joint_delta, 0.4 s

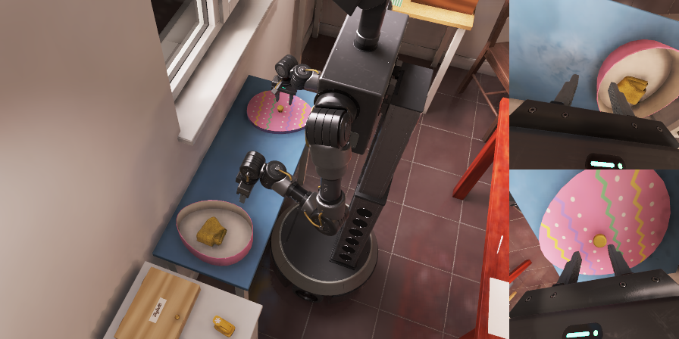R joints -7 6 -7 106 27 -100 70, 360 -285 96, 0 0 -100, 100 2 0, 49. L joints -16 9 -13 123 16 -98 0, 327 250 140, 14 1 -99, 0 100 1, 56. Torso joints 938. Base. Camera -29 1034 1610, 21 -51 -84, -93 -37 0

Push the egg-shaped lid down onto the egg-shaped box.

R517485504452523535540503 B500500500
